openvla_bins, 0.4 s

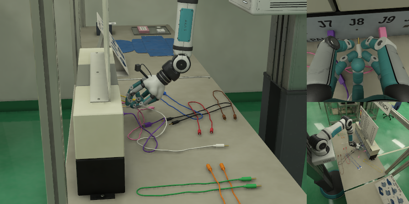R -82 11 1813, -74 64 21, 51 35 78, 25, tips 0 -25 147, 23 -8 147, 10 12 146, 13 -17 93, -6 -3 142. Base. Camera 716, 0 -94 -35

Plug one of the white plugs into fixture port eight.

122 133 128 129 128 127 15 128 128 128 128 128 128 128 128 128 128 128 128 128 128 128 128 128 128
